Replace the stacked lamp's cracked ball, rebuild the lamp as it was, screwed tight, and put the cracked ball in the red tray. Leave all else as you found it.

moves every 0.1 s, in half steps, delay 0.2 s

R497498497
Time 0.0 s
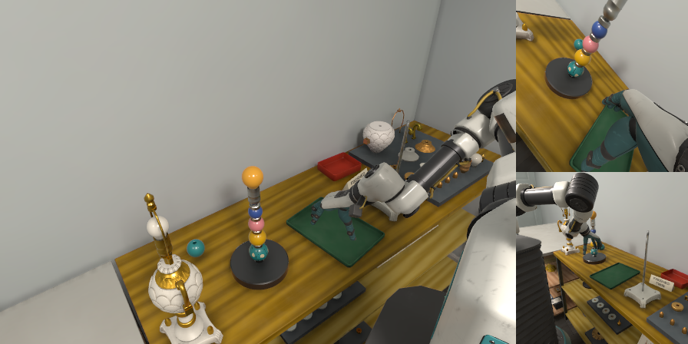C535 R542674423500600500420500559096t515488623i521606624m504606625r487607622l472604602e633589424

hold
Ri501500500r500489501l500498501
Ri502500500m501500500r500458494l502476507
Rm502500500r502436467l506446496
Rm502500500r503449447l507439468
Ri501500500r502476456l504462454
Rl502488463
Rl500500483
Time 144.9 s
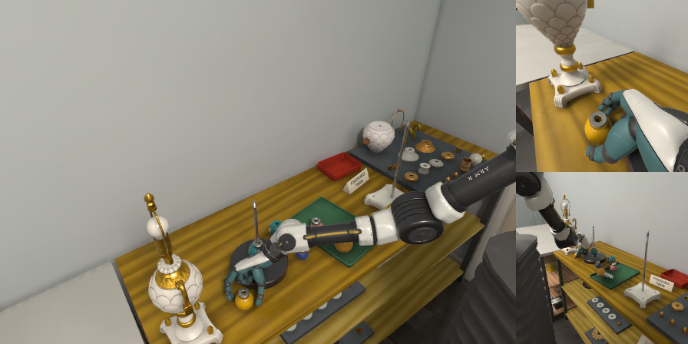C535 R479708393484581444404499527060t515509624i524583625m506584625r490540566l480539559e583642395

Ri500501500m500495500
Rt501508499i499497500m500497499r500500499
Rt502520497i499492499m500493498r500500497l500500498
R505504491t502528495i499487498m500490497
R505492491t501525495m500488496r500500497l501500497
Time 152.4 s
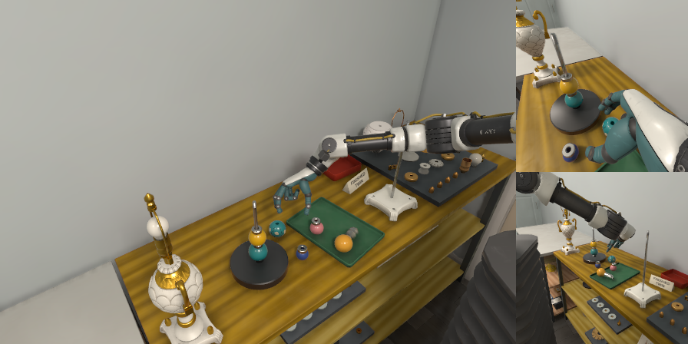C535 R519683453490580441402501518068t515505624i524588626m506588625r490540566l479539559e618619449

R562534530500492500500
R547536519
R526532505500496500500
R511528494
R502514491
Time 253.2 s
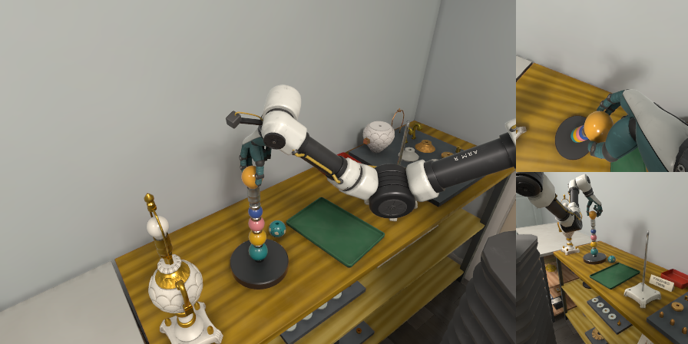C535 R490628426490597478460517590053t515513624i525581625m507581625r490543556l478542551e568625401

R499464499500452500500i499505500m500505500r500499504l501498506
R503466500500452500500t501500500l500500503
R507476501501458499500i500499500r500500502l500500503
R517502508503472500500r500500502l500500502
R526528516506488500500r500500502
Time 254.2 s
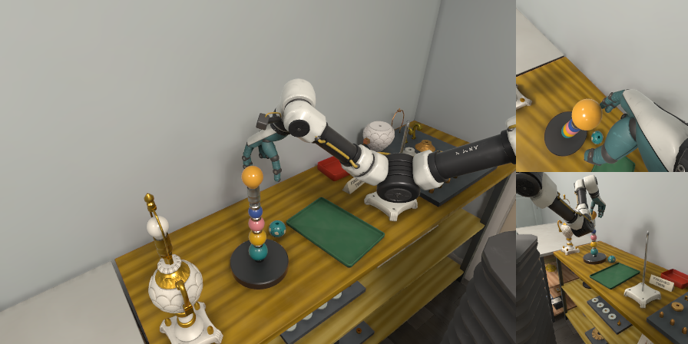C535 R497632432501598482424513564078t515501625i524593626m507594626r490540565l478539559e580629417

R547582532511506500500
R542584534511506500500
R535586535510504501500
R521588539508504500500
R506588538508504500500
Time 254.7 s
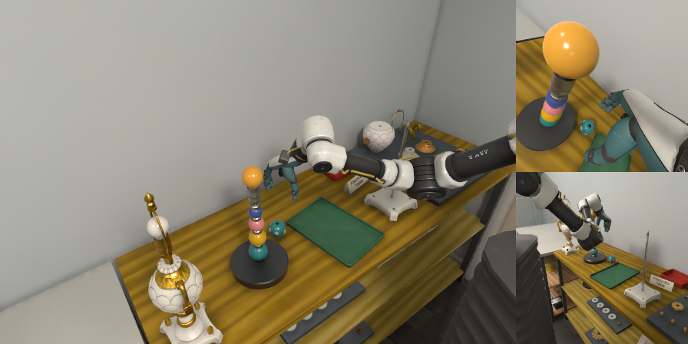C535 R509656442500600492428506569078t515501625i524593626m507594626r490540566l479539559e602638426

R487586537507504501500
R475586539507502501500
R467582535506502500500
R471576528
R481558515
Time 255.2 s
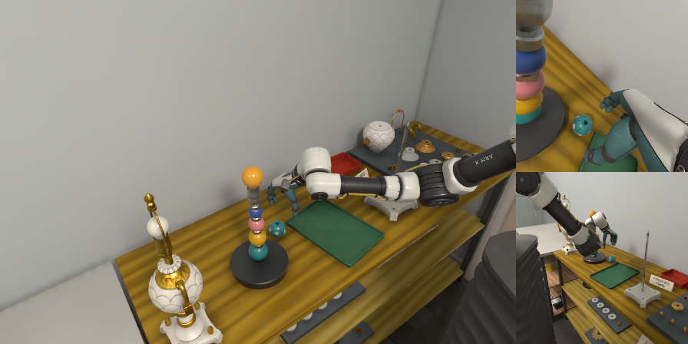C535 R508683455500600499430501571078t515501625i524593626m507594626r490540566l479539559e604642421

R493538505
R499516499
hold
R501494499501500501500
R501496499
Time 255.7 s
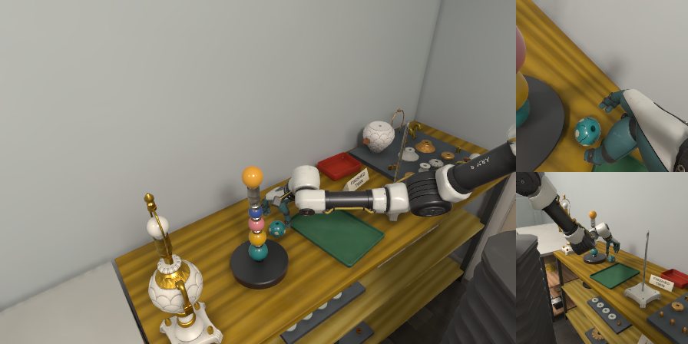C535 R505696458500600499430501572078t515501625i524593626m507594626r490540566l479539559e599643417

hold
hold
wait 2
R500494497
hold
hold
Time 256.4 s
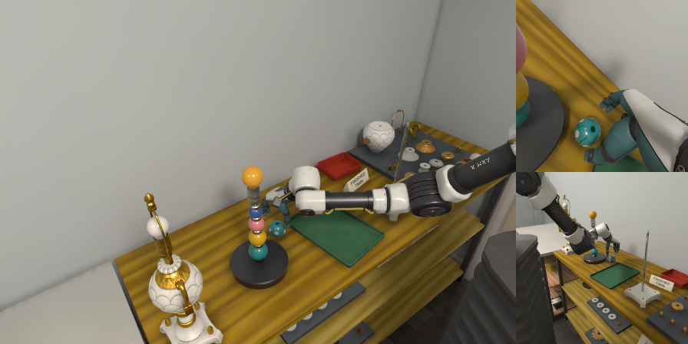C535 R505696458500600500430500572078t515501625i524593626m507594626r490540566l479539559e599643417

hold
R501508499
R503524500500502500500
R503538500
R501546499
R501540499
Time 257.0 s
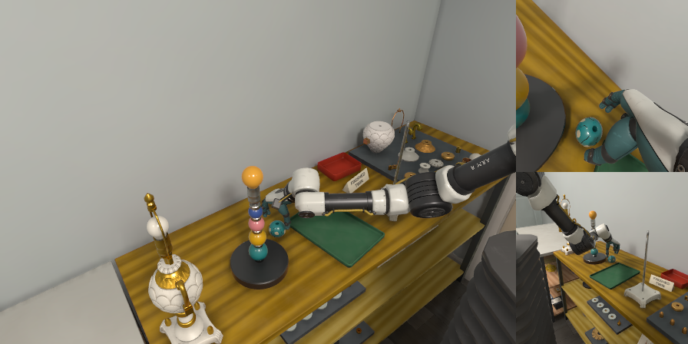C535 R505698459500600500431500572078t515501625i524593626m507594626r490540566l479539559e599643416

R501528499
R501512499
hold
hold
hold
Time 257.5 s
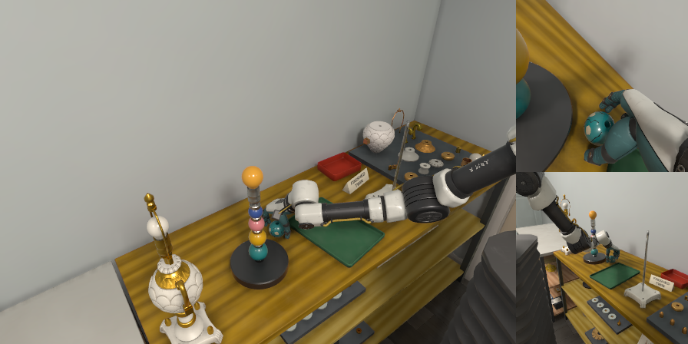C535 R504708459500600500431500572078t515501625i524593626m507594626r490540566l479539559e596643412

hold
R503496500
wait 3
Rt500511500i500489500m500488500
hold
Rt500510500i500489500m500488500
Rt500510500i500489500m500489500
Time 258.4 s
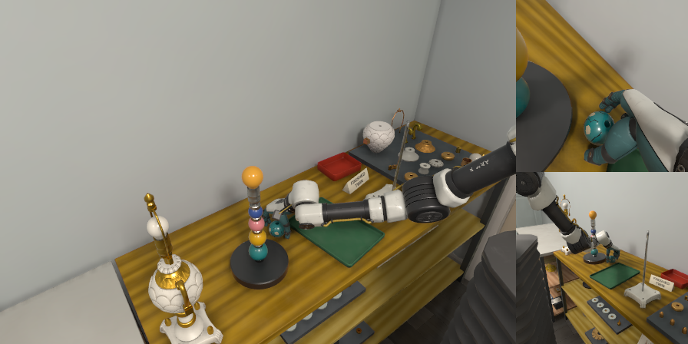C535 R505708459500600500431500572073t515503625i524591626m507591626r490540566l479539559e596643412

Rt500509500i500495500m500494500
Rt500498500i500499500m500499500
R503496497t500508499i499496499m500496498r500500499l500500499
Rt501518497i499491498m500491497r500500497l500500497
Rt502527495i499487498m499488496
Rr500500497
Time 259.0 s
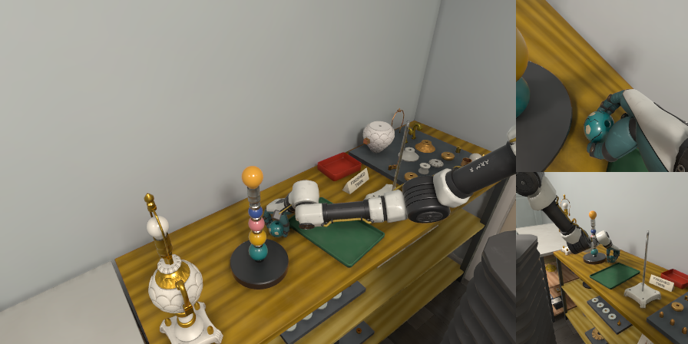C535 R505708459500600500431500572051t515512625i524578625m507578625r490540565l479539559e596643412

R501486499t502527495i499485498m499486497r500500497l501501498
R501472499m500486497l501501498
R503454503r500500497l501501498
R506438505t501527494r500500497l500500498
R511426518500498500500
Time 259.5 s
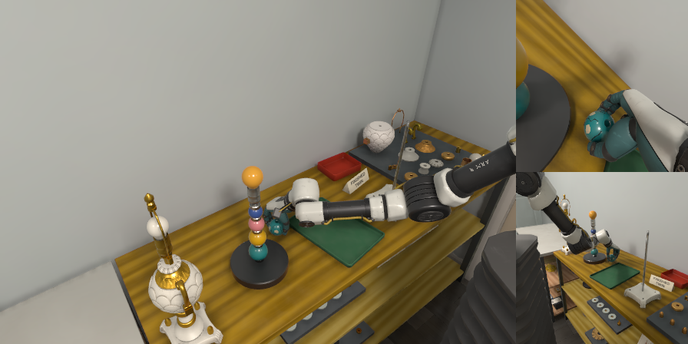C535 R505705459500600500431500572048t516513625i524577625m506576625r490540561l479540555e597643413

R518422536500494500500r500501497l500500498
R525422550500492500500
R528422558500492500500
R529422560500494500500r499501499l500501499
R529420560500494500500
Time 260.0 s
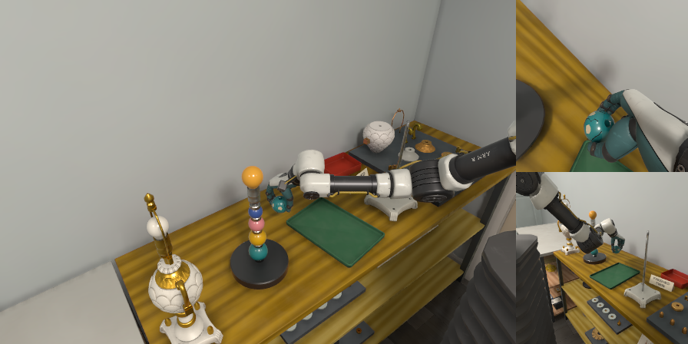C535 R509686468500600500428500569048t515513624i524577625m506577625r490541557l479541552e604639426

R528422558500492500500
R529422560500492500500t502527495r500502499
R529424560500492500500
R528424558500494500500
R523438546500496500500
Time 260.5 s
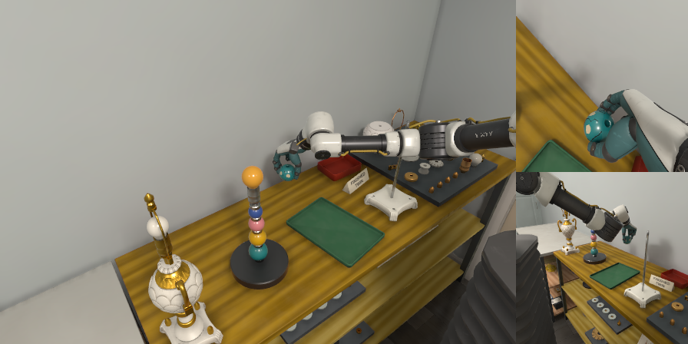C535 R516666485500600500423500564048t515513624i524577625m506576625r490543556l478542551e613622446

R517454532500496500500
R509472517
hold
hold
R503496497
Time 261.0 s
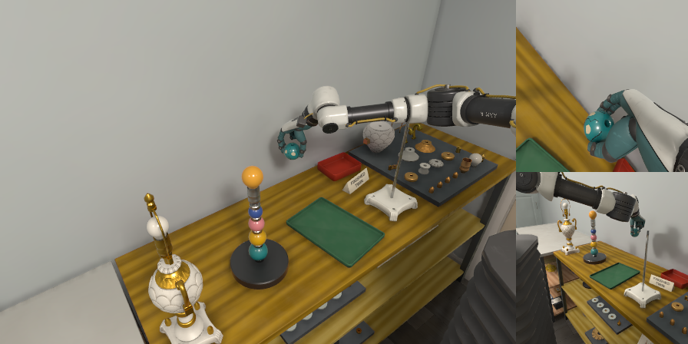C535 R520654495500600500421500561048t515513624i524577625m506576625r490543556l478542551e618602457

hold
hold
B499499500
B497498501
B493495503
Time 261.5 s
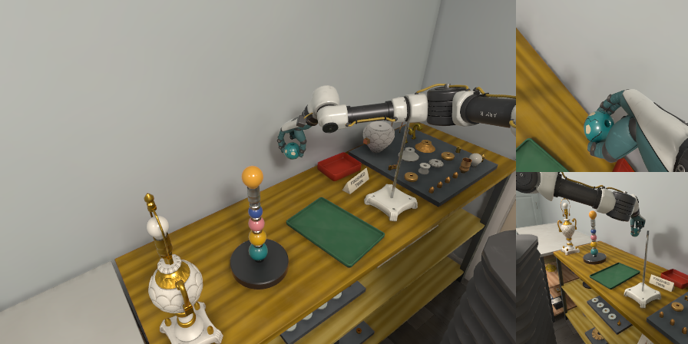C535 R520654495500600500421500561048t515513624i524577625m506576625r490543556l478542551e618602457

B489492505
B485490506
B481488507
B478485508
B476482509
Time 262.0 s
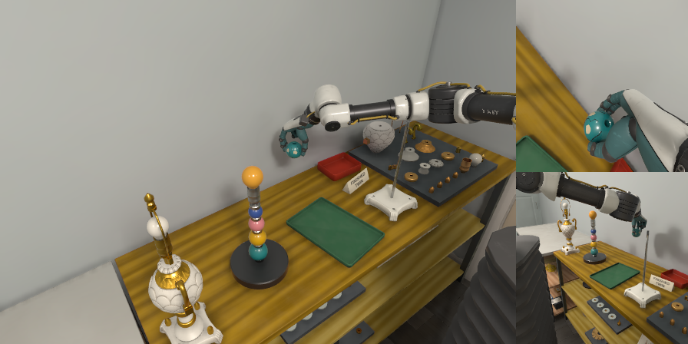C535 R523655498500600500420500560048t515513624i524577625m506576625r490543556l478542551e622602462

B473481510
B470480511
B469478512
B468476513
Rt503528494 B466475514
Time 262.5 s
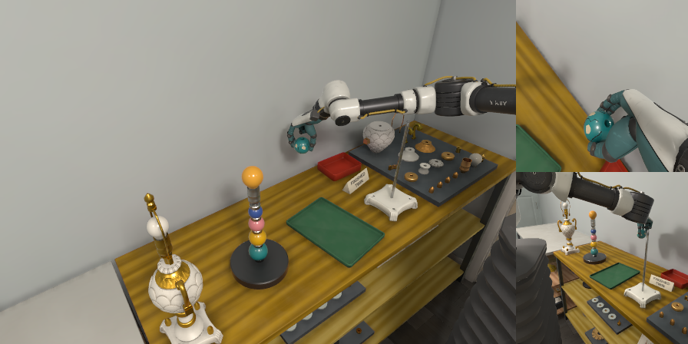C535 R530655505500600500418500557048t515513624i524577625m506576625r490543556l478542551e629602471

B464475514
B463475514
B463474514
B465475513
B465475513
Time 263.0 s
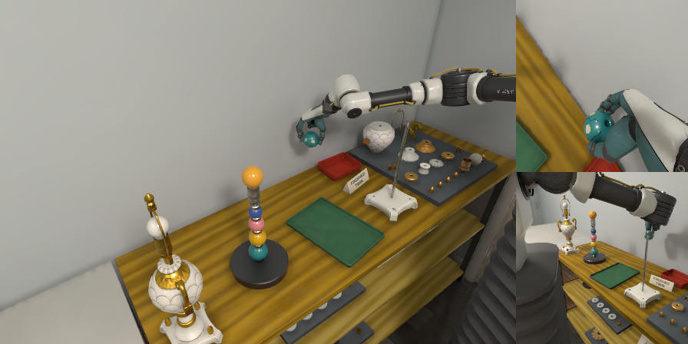C535 R540654515500600500415500552048t516513624i524577626m506576625r490543556l478542551e642602488

B466476513
B467477513
B469478512
B470479511
B473481510
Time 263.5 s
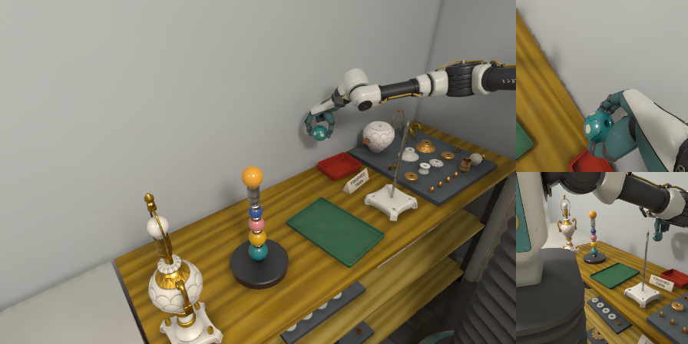C535 R548654524500600500412500548048t516513624i524577626m506576625r490543556l478542551e650602501

B476483510
B479485509
B482488507
B485490505
B490493504
